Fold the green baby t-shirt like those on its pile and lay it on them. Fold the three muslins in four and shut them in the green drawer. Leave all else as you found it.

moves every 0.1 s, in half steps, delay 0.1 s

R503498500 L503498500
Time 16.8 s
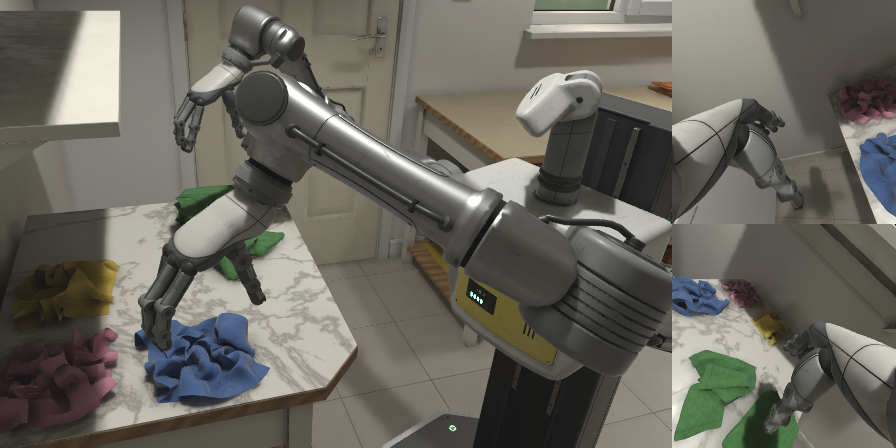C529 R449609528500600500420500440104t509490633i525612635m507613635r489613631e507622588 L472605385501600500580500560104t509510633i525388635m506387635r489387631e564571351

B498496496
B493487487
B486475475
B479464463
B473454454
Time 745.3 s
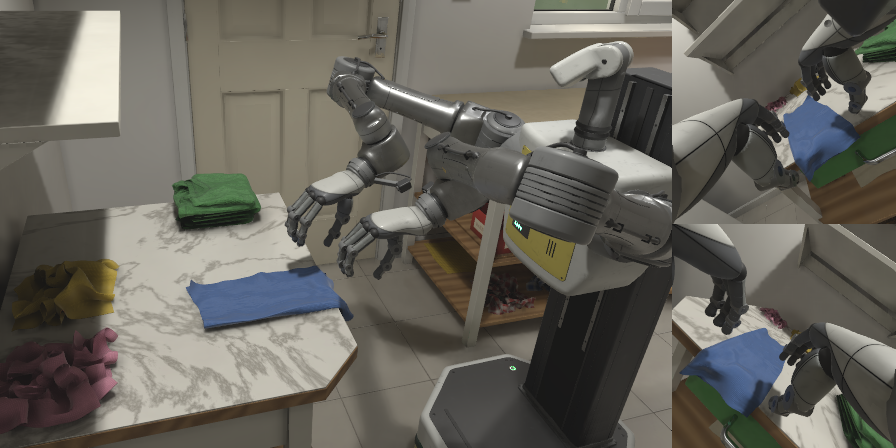C529 R501647498469593479423462448060t512513634i525589635m506589635r489589632e519597608 L523647475464593488588538529055t513485634i525414635m507413635r488413631e577575410

R517508498496502505500t500499500i500501500m500501500r500501500 L501508496498508506500t500501500i500498500m500499500r500498500
R531518496494502511500t500498500i500502500r500502500 L502518491497514513500t500503500i500497500m500497500r500497500
R542526494491502516500t500499500i500501500r500501500 L500524490497520518500t500501500i500499500m500499500r500499500
R549530495489504517500t500497500i500503500m500503500r500503500 L500528487495524519500t499504500i500496500m500496500r500496500
R548528494491504516500t500499500i500501500m500501500r500501500 L500528487497526518500t500501500i500499500m500499500r500499500
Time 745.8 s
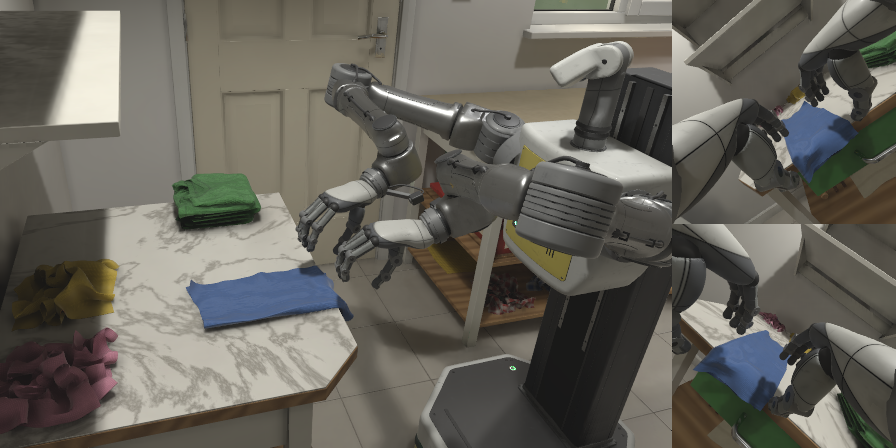C529 R507651498461589474426453451062t512512634i525590635m506590635r489591632e518601605 L522651473454589491587546518059t512487634i525412635m507412635r488411631e578578406

R536520495493502512500t500498500i500502500m500502500r500502500 L500522490497520513500t499504500i500496500m500496500r500496500
R524514498496502509500 L502512494500512510500
R513506500
Rt500499500i500501500 L503500500
hold
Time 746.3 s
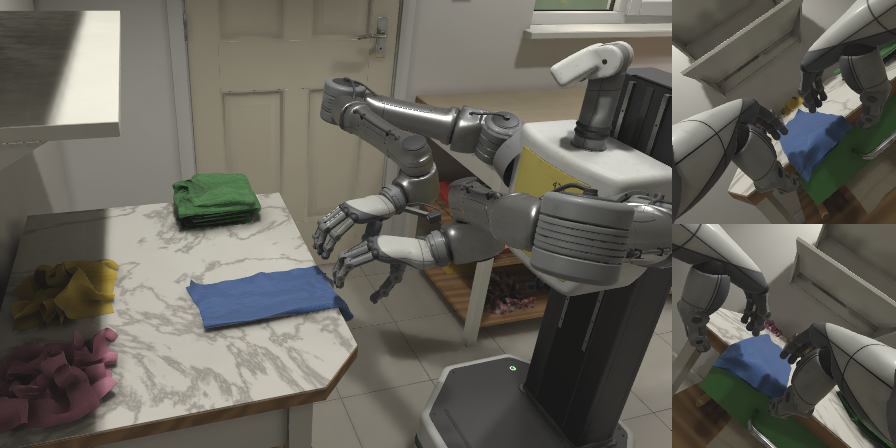C529 R513655497453584471429445455066t512510634i525592635m506592635r489593632e515608598 L522655472446584496584554506067t512491634i525408636m507408635r488407631e581584400

hold
R500502500 L499502502
R497506498 L497506500499500502500
R494514495 L492514501
R490518493 L489522501
R489522491498500499500 L487528500
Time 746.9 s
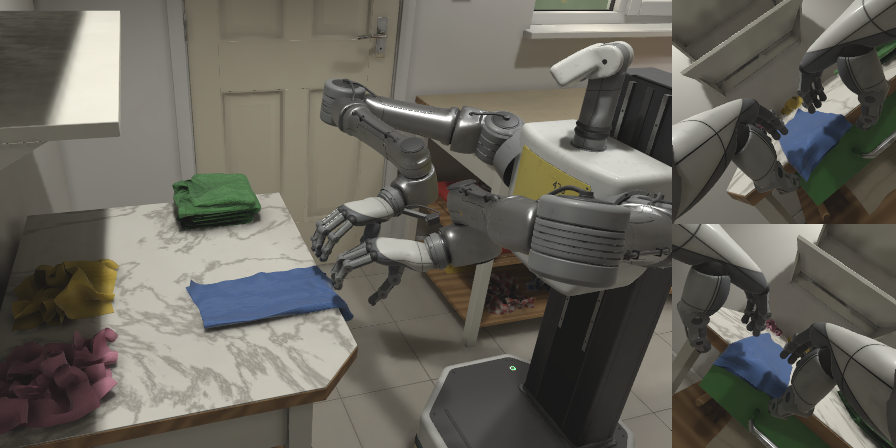C529 R512657496454584471429445455067t512509634i525593635m506592635r489593632e514609598 L521657472445584496583555506067t512491634i525408636m507407635r488407631e580585400

R489524491 L488526503
R489524491 L488524503
R490520493 L490520503
R490516493 L493516502
R492514494 L493514502
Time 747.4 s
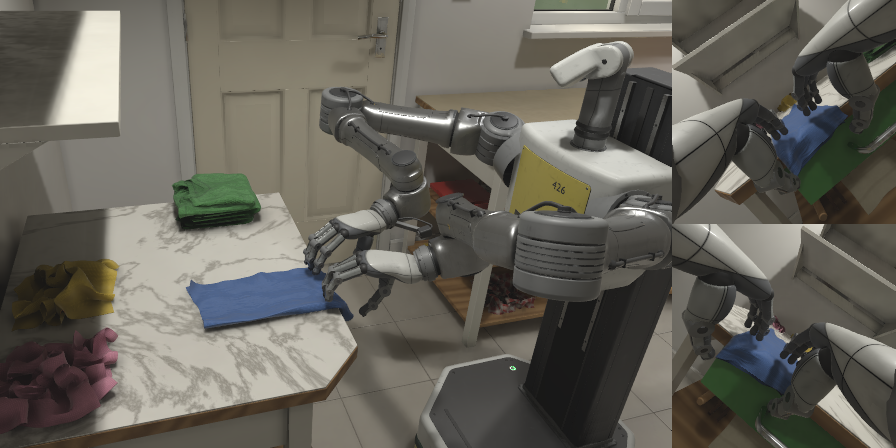C529 R509664494454584471429446455067t512509634i525593635m506592635r489593632e514614597 L517664472445584496583555506067t512491634i525408636m507407635r488407631e576592401

R494514495 L493512502
R495512496 L494510501
R495506496 L494504501
R494502498 L493500500
R494498498 L491498498
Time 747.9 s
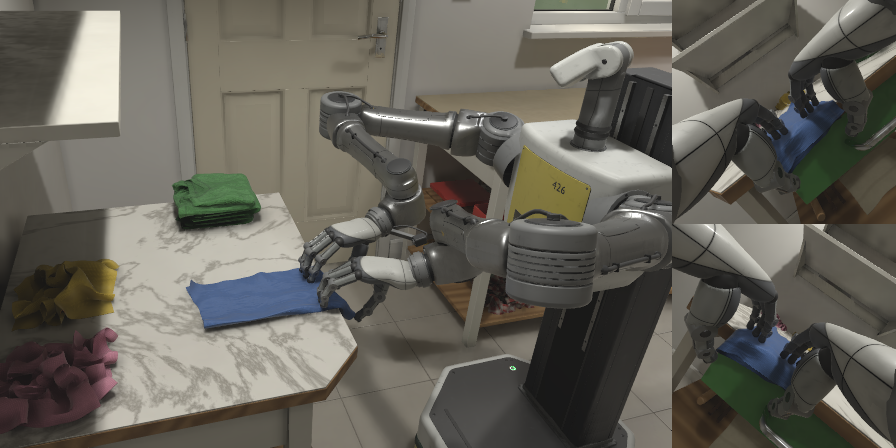C529 R507667492454584471429446455067t512509634i525593635m506592635r489593632e514616596 L515667473445584496583555506067t512491634i525408636m507407635r488407631e575594402

R496498499 L490498497
R497498498m500500501 L490498497
R497500498 L490498497
R497498498 L491498496
R496498499 L491498498
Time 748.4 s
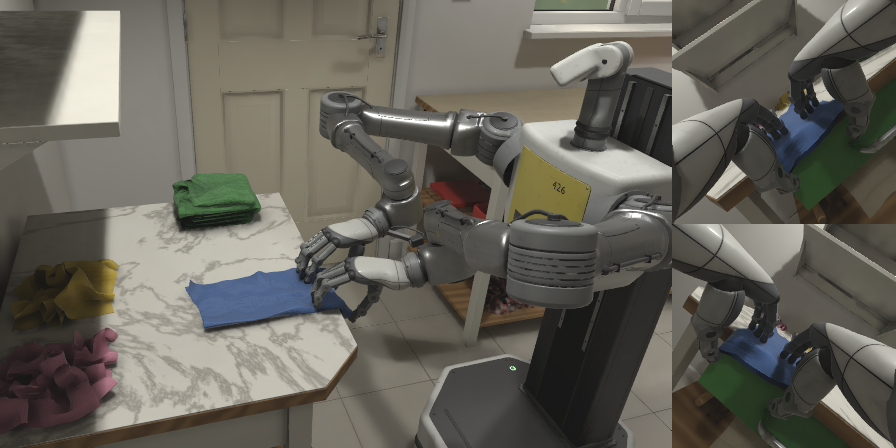C529 R505667492454584471429446456067t512509634i525593635m506593635r489593632e514616596 L512667472445584496583555506067t512491634i525408636m507407635r488407631e575594402

R494496498 L491496498
R492494497 L493494500
R492492497 L494492498
R495492496 L496492499
R497494498 L497494498
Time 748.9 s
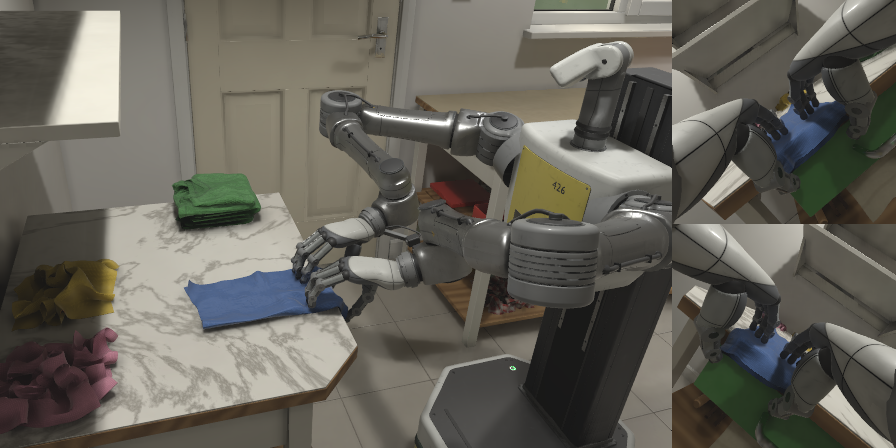C529 R503666491454584471429446455067t512509634i525593635m506593636r489593632e514616597 L509666471445584496583555506067t512491634i525408636m507407635r488407631e576593401

R498496499 L498496499
hold
hold
hold
R503496500t500502500i500499500r500498500 L506494502498500499500r500503500
R504494501502500501500t500507500i500496500m500498499r500495500 L509492502t500493500i500504500m500502500r500506500
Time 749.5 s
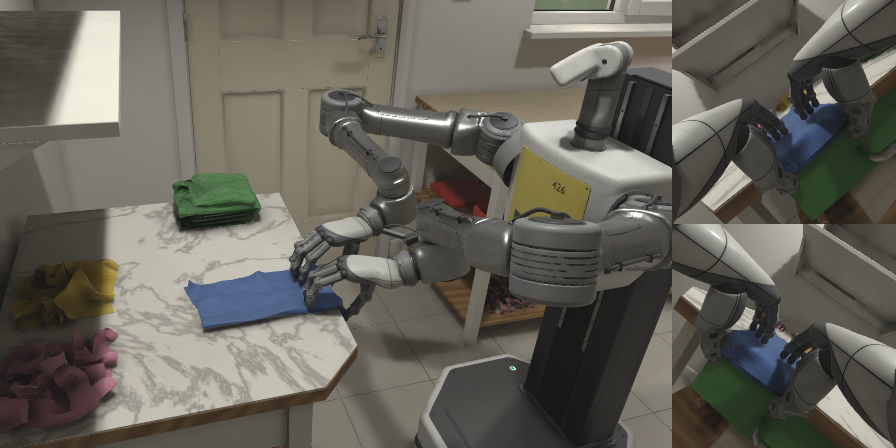C529 R503665491454584471429446456067t512509634i525593635m506593636r489593632e514615597 L509666471445584496583555506067t512491634i525408636m507407635r488407631e576593401

R508492503t500502500i500498500r500499500 L512490501t501486499i500507500m500504500
R509494504t501503500i500496500m500495500r500497500 L510492500t501487499i500507500
R509492504t500503500i500495500m500495500r500496500 L510492503t500502500i500501500m500501500
R510492503t501504500i500495500m500495500r500495500 L510494503t499503500i500501500m500503500r500504500
R510492503t501504500i500495500m500495500r500495500 L510494503t500502500i500503500m500505500
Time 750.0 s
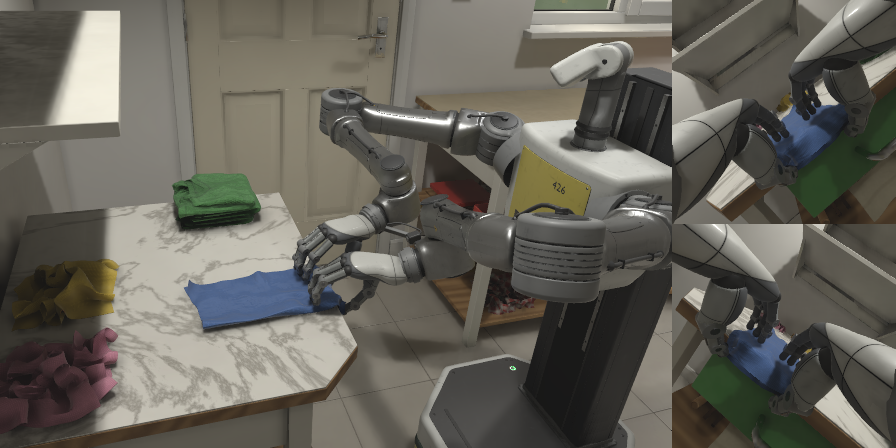C529 R504664491454584471429446455058t513514634i525588635m506588635r489588632e514614597 L511664471446584495584554506051t514480634i525414636m507411635r488413631e576591401

R510494503t501504500i500495500m500495500r500495500 L510494500t501496500i500505500m500505500r500505500
R509494504i500495500m500495500r500496500 L510494500i500505500m500505500r500504500
R508494503t501504500i500495500m500495500r500496500 L509494502t501496500i500505500m500505500r500504500e499492504
R508494503i500496500m500496500r500496500 L509494502t501497500i500504500m500505500r500504500
R508494503t501503500i500496500m500496500r500495500 L509494502t500499500i500502500m500501500r500504500
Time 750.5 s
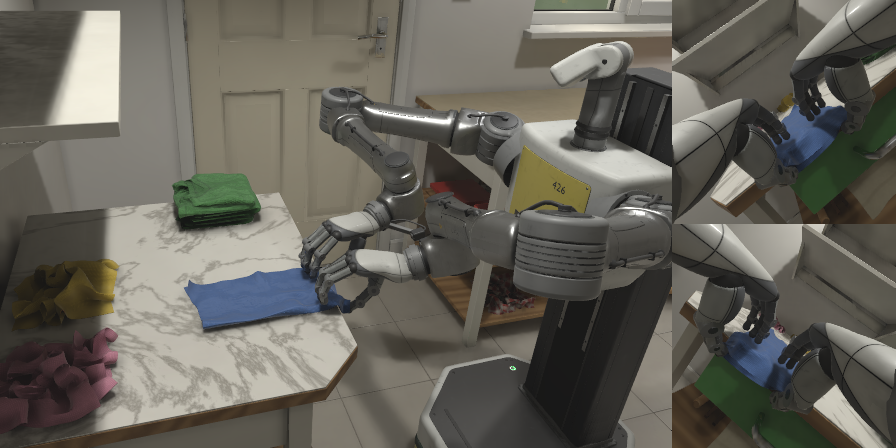C529 R506663492454584471429446455044t514520634i525580635m506580635r489581632e514613597 L513663472446584495584554506045t514479634i525419636m507418635r489419631e577590401

R508494503t500503500i500497500m500496500 L507494500t500493499i500504499m500502499r500505500
R506492502t501503500i500496500m500496500r500496500 L506494502t500499500i500503500m500503500r500502500
R505494504t501503500i500496500m500496500r500496500 L506494502t500497500i500505500m500505500r500504500
R505494504t501503500i500495500m500496500r500496500 Lt500498500m500504500r500504500
Rt501503500i500496500m500496500r500496500 L506496499t500497501i500505500m500505500r500505500
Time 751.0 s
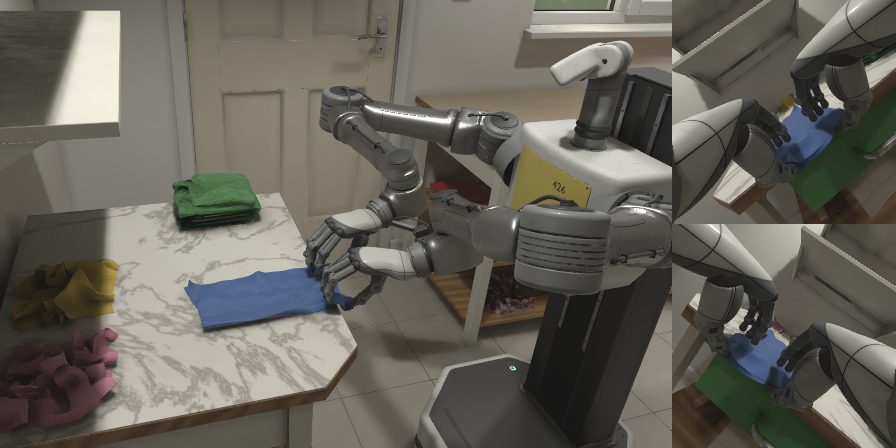C529 R507662493454584471429446455034t514524634i525574635m506574635r489574632e514612597 L514661472446584495584554506036t514475634i525425635m507423635r489425631e577589402

R503496502t501505500i500496500m500496500r500496500 L506496499t500497500i500505500m500505500r500505500
R503496502t501503500i500497500m500496500r500496500 Lt501497500i500505500m500505500
Rt501504500i500496500m500496500r500496500 L503496500t501495500i500505500m500505500r500504500
R503496502i500496500m500496500r500496500 L503496500i500504500m500505500r500503500
R503498502t501505500i500495500m500496500r500496500 L506496499t501495500i500504500m500505500r500504500
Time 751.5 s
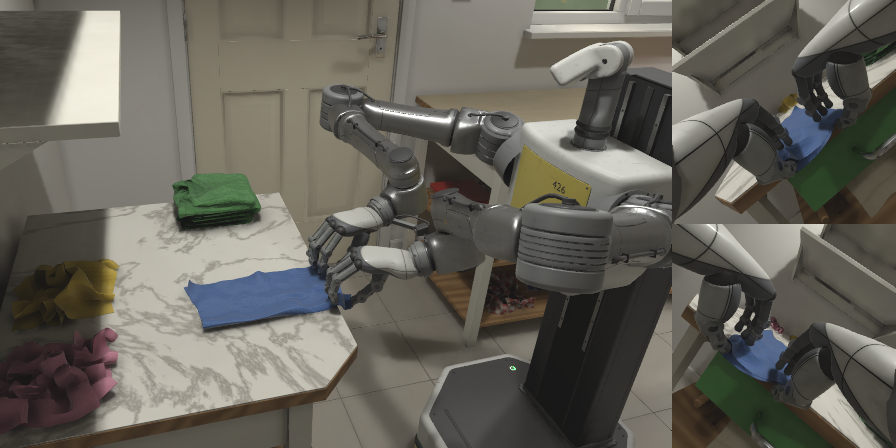C529 R508661494454584471429446455022t515529634i525568635m506568635r489568632e514612598 L515661472446584495584554506023t515471634i525432635m507430635r489432631e578588401

R506498502m500496500r500496500 Lt501496500i500504500m500505500r500504500
Ri500496500m500496500r500496500 L506498499t501496500i500504500m500505500r500505500
R503498502t500503501i500496500m500496500r500496500 Lt501496500i500504500m500505500r500504500
R503500502t500503501i500497500 L504500501t501496500
Rt501504500 Lt501496500
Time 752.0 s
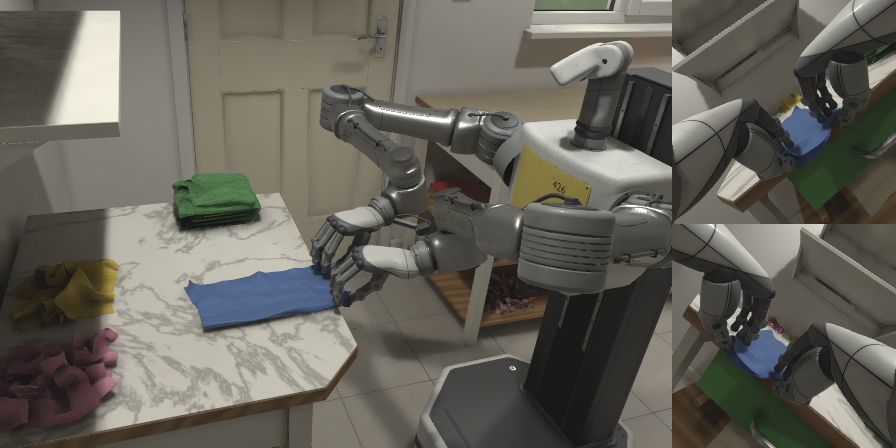C529 R508661494454584471429446455010t516535634i525561636m506561635r489561632e514612598 L516661472446584495584554506009t516463634i525439636m507439635r489439631e578588401

Rt501506500 Lt500499500i500502500r500501500
Rt501505498i500497499m500499499r500497500 Lt500493498i499505498m500503499r500505500
Rt501510497i499493498m500497499r500493500 L503498500t501487496i499509497m500505498r500507500
Rt501514495i498490497m500495499 Lt501484494i498509496m499506497
Rt501513495m500495498 Lt501487495m499505498
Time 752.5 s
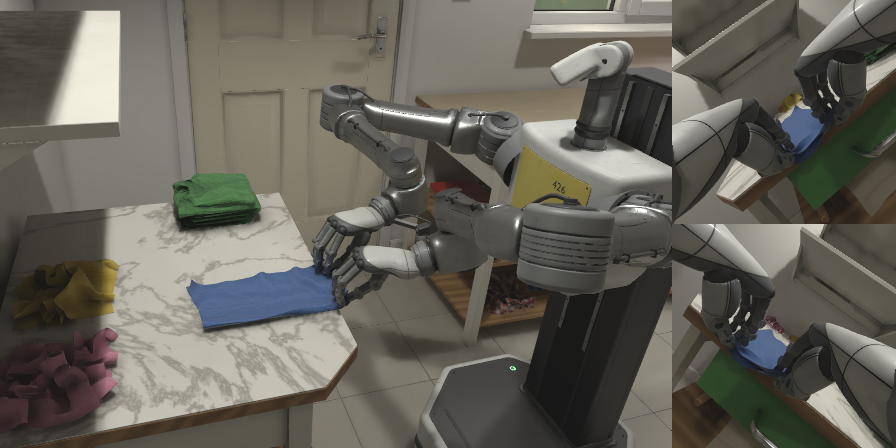C529 R508661494454584471429446455000t517542633i525557635m506559634r489558632e514612598 L516661472446584495584554506000t517458633i525442635m507442635r489443631e578588401

Rt501513496i499492497 Lt501487495i498509497r500502500
Rt501513495r500499500 Lt501488496
Rt501513495m500497499 Lt501488496
Rt501513495i498491496r500499500 Lt501487495
Rt501513495 Lt501487495
Rt501513496i498491497m500496499 Lt501487495
Rt501513496 Lt501487495
Rt501513495 Lt501487495
Rt501514494i498490496m499495498r500499500 Lt501487495
Rt501514494 Lt501487495
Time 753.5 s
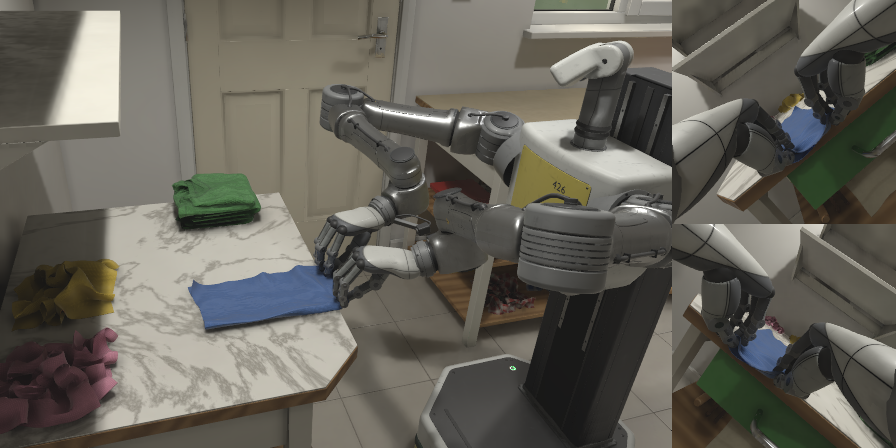C529 R508661494454584471429446455000t517543633i526556635m506556635r489552632e514612598 L516661472446584495584554506000t517457633i524442635m506443635r489447631e578588401

R502498501t501514495 Lt501487495
R503496502501500498500t501514495 L504496501t501487495
R506492502t501514495 L507492500500500497500t501487495
R509488504501500496500t501514494 L510488500502500494500t501487495
R511484506503500492500t501514494 L511486499502500491500t501487495
R509482504504500491500t501514494 L508482499502500491500t501487495
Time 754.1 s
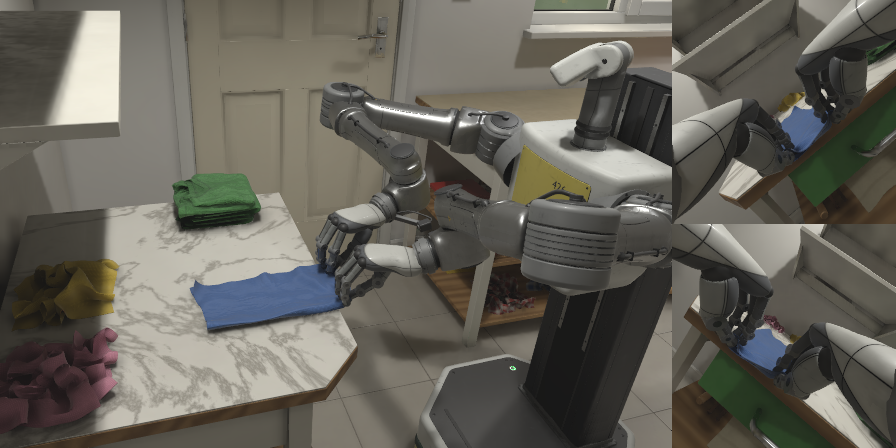C529 R509660495456585472428448455000t517544633i526556635m506556635r489552632e514611598 L517659472448585496585552506000t517457633i524442635m506443635r489447631e579587401

R505480504506500492500t501514495 L507482498500500490500t501487495
R503480502506500492500t501514495 L504482498500500490500t501487495
R499480502506500492500t501514495 L501480498500500490500t501487495
R497478500506500489500t501514495 L500478497501500488500t501487495
R494480501506500489500t501514495 L497480498501500488500t501487495
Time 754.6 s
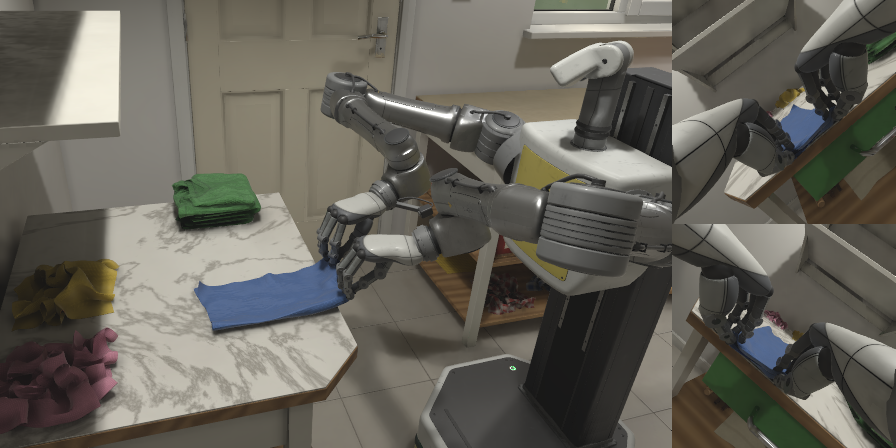C529 R510655496464590477424457452000t517544633i526556635m506555635r489552632e516604599 L518655471457590497590543507000t517457633i524442635m506443634r489447631e584580400

R496480499506500492500t501514495 L495480496500498490500t501487495
R494484501504500495500t501514495i497490496 L495484496500500493500t501487495
R496488499502500497500t501514495 L495488496501500496500t501487495
R497494500t501514495 Lt501487495
R499496502501500498500t501514495 Lt501487495
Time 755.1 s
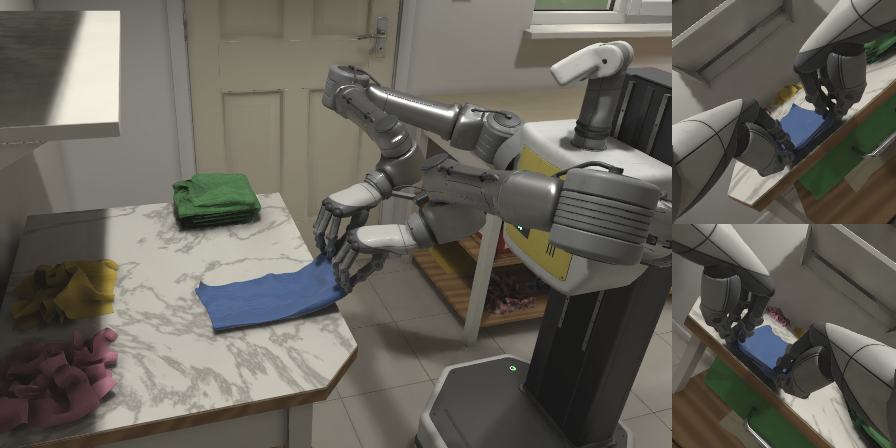C529 R509651495468593480422462451000t518544633i526557636m506556635r489552632e516601600 L517652471462593497592538507000t517457633i524442635m506443635r489447631e586577400

Rt501514495 L501498498t501487495
Rt501514495 Lt501487495
Rt501514494 Lt501487495
Rt501514494 Lt501487495
R497498500t501514494 L500496497500500497500t501487495
R494494498502500497500t501514495 L495494496499500494500t501487495
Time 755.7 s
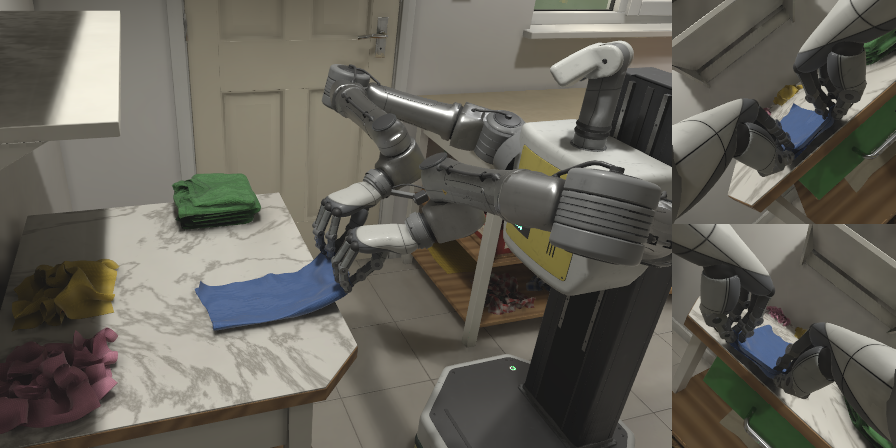C529 R509651495469593480421463451000t518544633i526557636m506556635r489552632e516600600 L517651471463593497592538507000t517457633i525442635m506443635r489447631e586576400

R488490496504500495500t501514495 L489490494499500494500t501487495
R484486495505500494500t501514495 L483486492499500492500t501487495
R480484493506500492500t501514495 L479484491500500490500t501487495
R478484493507500490500t501514495 L479484491501500488500t501487495
R476486492507500490500t501514495 L477486490501500488500t501487495
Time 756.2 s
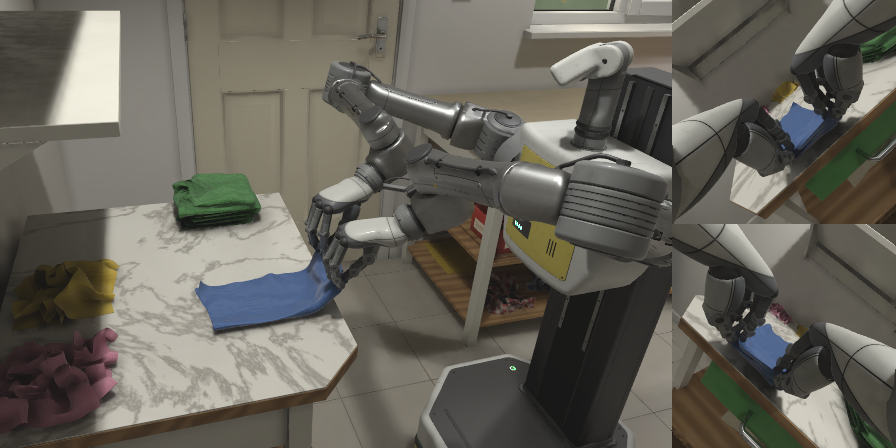C529 R505649494474595484419469449000t518544633i526557636m506556635r489552632e517598599 L513649470470595497595531507000t517457633i524442635m506443635r489447631e587574400

R474486491506500492500t501514494 L474486491501500488500t501487495
R474488491506500492500t501514494 L474488491501500488500t501487495e497494508
R473490489507500490500t501514494 L473490489499500489500t501487495
R473492489507500490500t501514495 L473490489499500489500t501487495
R471494488506500489500t501514495 L473494489501500488500t501487495
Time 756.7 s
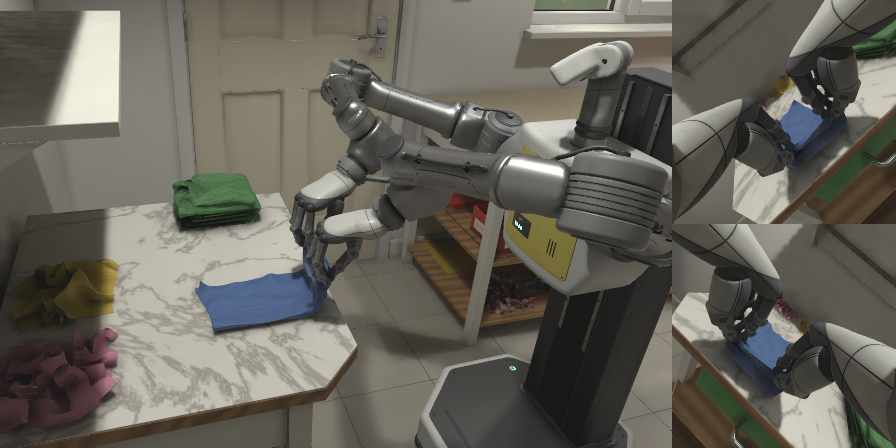C529 R499646491483598490417480448000t518544633i526557636m506556635r489552632e516596597 L507646467480598498598520507000t517457633i524442635m506443635r489447631e587572401

R471494488506500489500t501514495 L471494488501500488500t501487495
R471494488506500489500t501514495 L469494488501502488500t501487495
R469492488507500490500t501514495 L469494488501500488500t501487495
R469494488506500492500t501514495 L470494487501500488500t501487495
R470494487506500492500t501514495 L470496487501500488500t501487495
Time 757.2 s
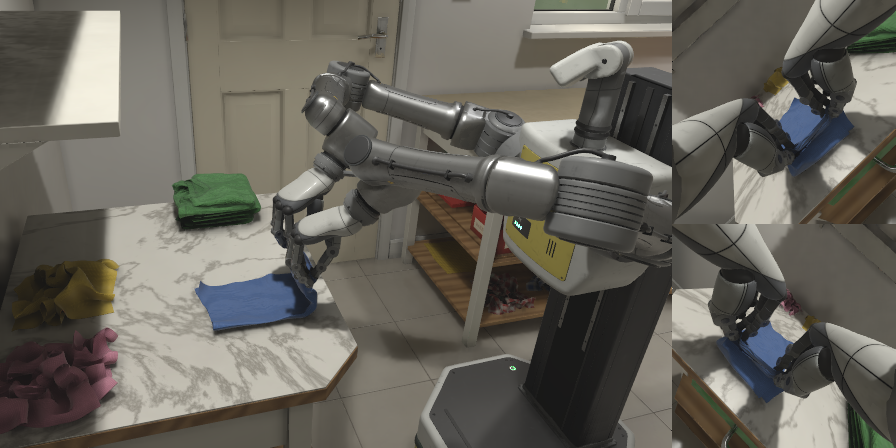C529 R491645488493600496416491447000t518544633i526557636m506556635r489552632e515596592 L499645465491600499599509508000t517457633i524442636m506443635r489447631e585574402

R471496488506500489500t501514495 L470498487501500488500t501487495
R469496488507500488500t501514494m500495498 L470498487501500486500t501487495
R469500488507500488500t501514494i497489496 L470498487501498486500t501487495
R469502488507502488500t501514495 L469502488503498487500t501487495
R471504488507502488500t501514495 L469504488503498487500t501487495
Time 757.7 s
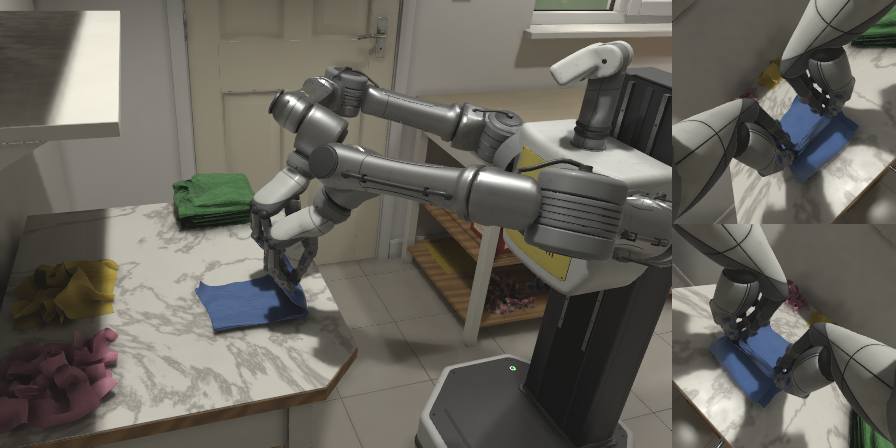C529 R482645485505600501416505446000t518544633i526556636m506555635r489552632e514599585 L490645461505600502600495507000t518457633i524442636m506443635r489447631e579580405

R470504487507502488500t501514495 L470504487502498484500t501487495
R471506488507502488500t501515495i497489496 L470506487502498484500t501487495
R470508490507502488500t501515495 L470508487502498484500t501487495
R470508490507502488500t501515494 L471510488501498486500t501487495
R471508488507502488500t501515494i497488496m500494498 L473508489501500486500t501487495
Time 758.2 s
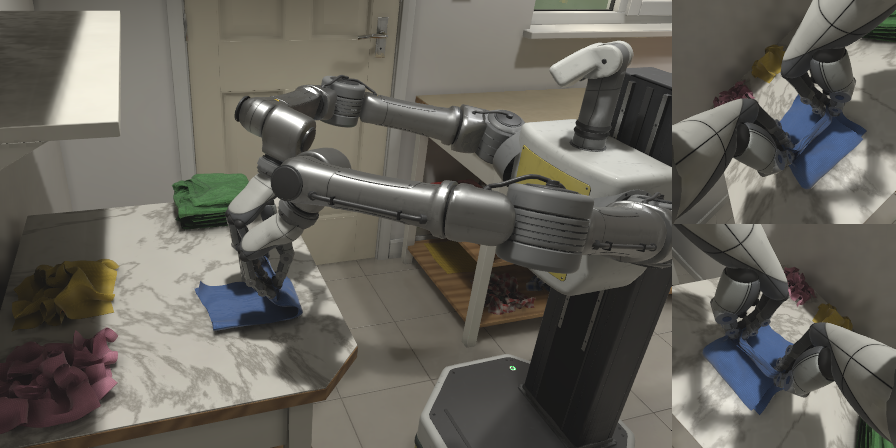C529 R474647482518598505418518446000t518545634i526557636m506556635r489552632e513602576 L482647458518598507598481506000t518456633i525442636m506443635r489447631e572586409

R474508491507502488500t501515494 L474508491501498488500t501487495
R476510492506502492500t501515494 L476510489500498490500t501488495
R476510492505500494500t502516494i496488495 L477510490499498492500t501488495
R476510492504500495500t502517494m500494497 L477512490498498493500t501488495
R478512493504502495500t502517494 L479512491499500494500t501488496
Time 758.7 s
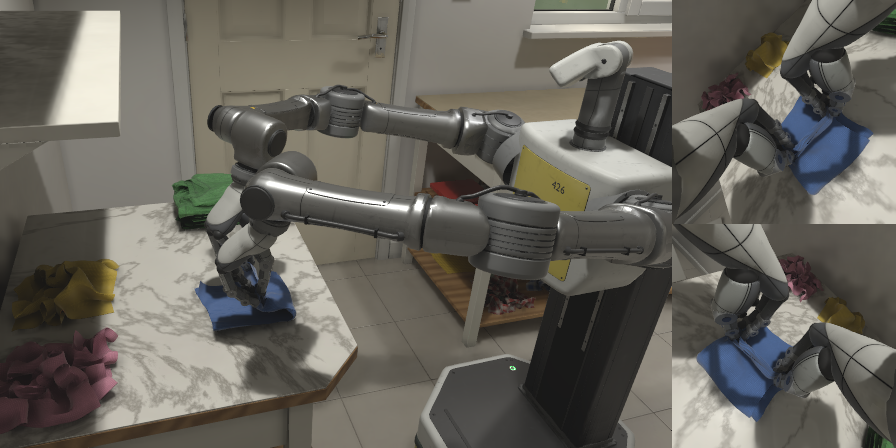C529 R469649479526596508420527447000t517544634i526556636m506555636r489552632e513604568 L476649456527596509596473506000t518456633i525442636m506443635r489447631e567591414

R480512493506502495500t502517494 L479512491499500494500t501488496
R482512494505502496500t502516494 L482512491499498494500t501488496
R485512493504500495500t502516494 L485514493499498494500t501488496i498510496
R488510496t502516494 L488510496498500496500t501488495m500504498
R494506498504500498500t502516494 L494506498t501488495
